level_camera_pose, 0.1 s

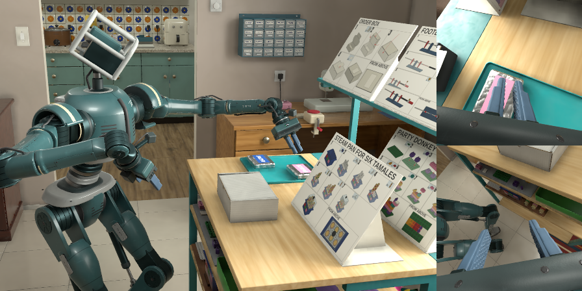R -195 549 1338, 29 74 60, 84 11 -54, 62. L 331 618 1869, 46 77 -44, -87 29 -40, 14. Base. Camera 739, 1 31 95, 100 -2 0
R451637585529574560584511446062 L583654717546577456413529460014 B500500500

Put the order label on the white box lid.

R451637584529574560584511446062 B495525456
